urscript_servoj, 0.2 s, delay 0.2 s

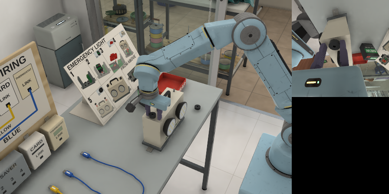R joints -3 31 27 91 -35 72 104, 553 192 167, 0 1 -100, 100 0 0, 36. Torso joints 456. Camera 115 893 928, 42 -65 -64, -86 -51 -4
servoj([-0.0455, 0.5372, 0.4797, 1.5915, -0.6116, 1.2612, 1.8168])
rq_move(127)
set_torso([0.456])

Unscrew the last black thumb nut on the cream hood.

servoj([-0.0336, 0.5506, 0.5054, 1.5783, -0.6327, 1.2714, 1.8286])
